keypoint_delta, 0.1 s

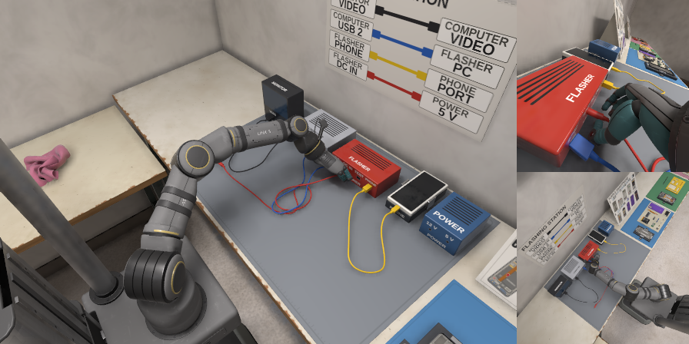R 175 767 732, 39 89 23, 52 -1 -85, 12, tips 14 21 90, 14 56 92, 6 37 61. Base. Camera 796, -7 70 71, 99 11 0

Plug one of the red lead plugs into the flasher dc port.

R481472496494499508501499502t499496501i500499500m500500500 B500500500
